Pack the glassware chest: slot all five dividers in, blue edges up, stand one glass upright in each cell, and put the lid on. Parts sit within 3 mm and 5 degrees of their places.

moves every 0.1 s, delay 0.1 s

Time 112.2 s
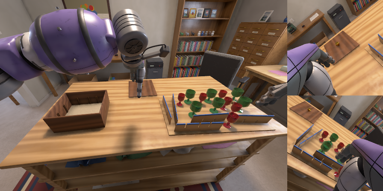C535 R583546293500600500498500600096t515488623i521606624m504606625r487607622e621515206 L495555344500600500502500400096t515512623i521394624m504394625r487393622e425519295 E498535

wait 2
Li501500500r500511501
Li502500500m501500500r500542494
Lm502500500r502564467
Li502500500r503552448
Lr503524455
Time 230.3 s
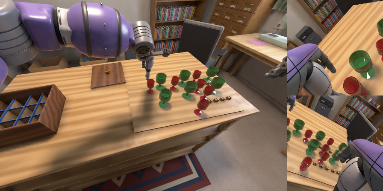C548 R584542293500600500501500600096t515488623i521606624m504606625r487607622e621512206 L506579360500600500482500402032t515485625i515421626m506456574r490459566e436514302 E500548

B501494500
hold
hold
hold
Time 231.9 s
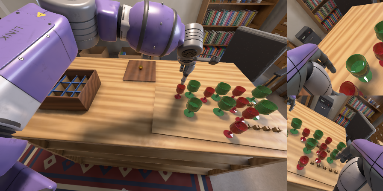C548 R600542261500600500535500594096t515488623i521606624m504606625r487607622e604512166 L549579350500600500450500413032t515485625i515421626m506456574r490459566e463514319 E520548

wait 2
L499509500
L498518499
L498524499
L500525500
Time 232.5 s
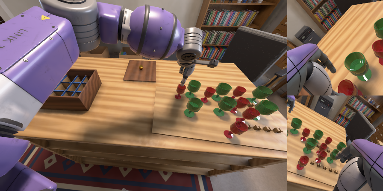C548 R600542261500600500535500594096t515488623i521606624m504606625r487607622e604512166 L549583350500600500450500413032t515485625i515421626m506456574r490459566e463517319 E520548

L500523500
L500517500
L500509500
hold
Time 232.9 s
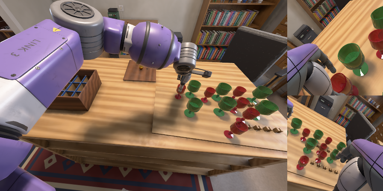C548 R600542261500600500535500594096t515488623i521606624m504606625r487607622e604512166 L549592350500600500450500413032t515485625i515421626m506456574r490459566e464522320 E520548

hold
hold
Lt500495500i500505500
hold
Li500506500
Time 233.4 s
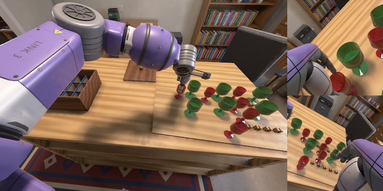C548 R600542261500600500535500594096t515488623i521606624m504606625r487607622e604512166 L549592350500600500450500413027t515482625i515424626m506457574r490459566e464522320 E520548

Lt500495500i500506500
Li500506500
Lt500497499i500504499
Lt500493498i501508498m500500499r500500498
Lt500488497i501512497m500500497r500500497
L500495500t500486497i501512497e501492499
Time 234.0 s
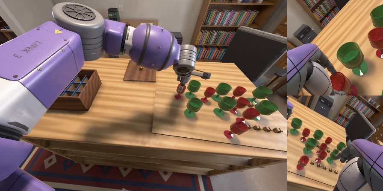C548 R600542261500600500535500594096t515488623i521606624m504606625r487607622e604512166 L549592350500600500450500413023t515481624i515428625m506457573r490459565e464522320 E520548

L500485500t501486498i501513498m500500497r500500497e501489499
L500471500m500500497r500500497e496482498
L500457500m500500497
L500447500i502514497m500500497r500500497
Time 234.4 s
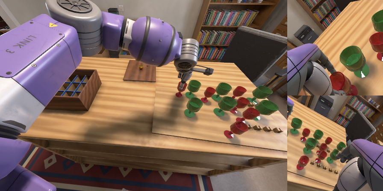C548 R600542261500600500535500594096t515488623i521606624m504606625r487607622e604512166 L549584350500600500450500413022t515479624i515428626m506456569r490459561e463515319 E520548

L499443500
L486448499500502500500m500500497r500499497e482474495
L463463498500505500500e459479496
L444480496500507500500m500500497r500499498e440489496
